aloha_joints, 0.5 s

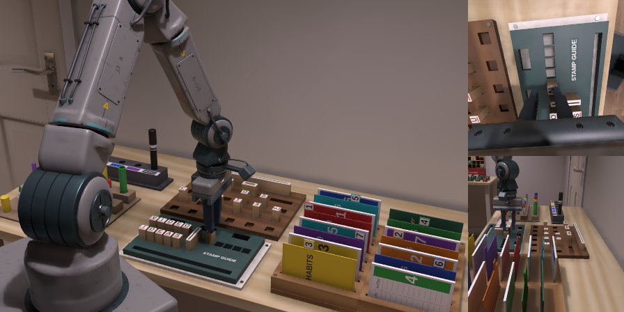R joints -31 35 -18 124 26 24 60, 454 114 872, 0 0 -100, -92 -39 0, 26. Torso joints 559. Base. Camera -271 -719 1532, 63 66 -41, 73 -69 1
[-0.546, 0.613, -0.312, 2.163, 0.448, 0.424, 1.040, 0.24, 0.559, 0.000, 0.000, 0.000]

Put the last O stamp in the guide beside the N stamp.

[-0.585, 0.818, -0.375, 1.711, 0.434, 0.694, 1.145, 0.28, 0.560, 0.000, 0.000, 0.000]
